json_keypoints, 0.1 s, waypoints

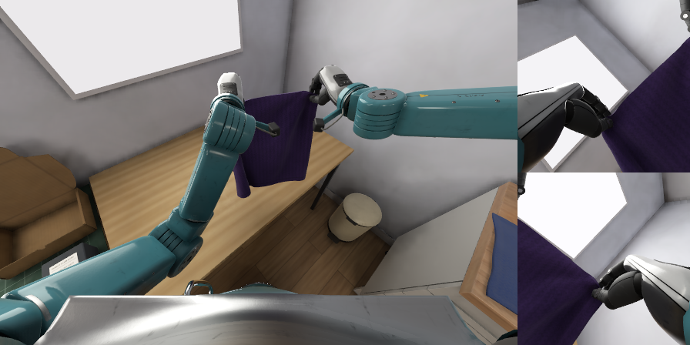R 587 -157 437, 66 11 -74, 73 12 67, 0, tips 22 42 123, 22 59 126, 5 54 125. L 551 68 435, 66 11 -75, -74 -12 -67, 0, tips 16 -42 123, 21 -57 125, 6 -57 126. Base. Head 0 52. Camera 118 2 687, 61 0 -79, 0 -100 0
{"right": {"points": [507.4, -169.8, 526.1, 579.3, -157.7, 430.2, 594.0, -155.4, 443.6], "thumb": [22.0, 42.1, 122.7], "index": [21.6, 58.9, 126.1], "middle": [5.3, 54.1, 124.9]}, "left": {"points": [471.9, 55.2, 525.0, 543.3, 66.8, 428.7, 558.1, 69.3, 442.1], "thumb": [15.5, -41.8, 122.8], "index": [20.6, -56.8, 125.5], "middle": [5.8, -57.1, 126.0]}, "base": [0.0, 0.0, 0.000], "head": [0.000, 0.908]}

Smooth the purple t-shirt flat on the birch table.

{"right": {"points": [505.4, -171.8, 527.0, 577.6, -159.7, 431.4, 592.3, -157.4, 444.8], "thumb": [21.4, 76.3, 102.8], "index": [18.8, 30.3, 111.6], "middle": [5.2, 42.3, 118.6]}, "left": {"points": [469.4, 53.0, 526.9, 541.2, 64.4, 430.8, 555.9, 66.8, 444.2], "thumb": [20.7, -76.3, 102.8], "index": [19.4, -30.0, 111.5], "middle": [4.9, -42.4, 118.2]}, "base": [-0.7, -0.7, -0.001], "head": [0.004, 0.910]}
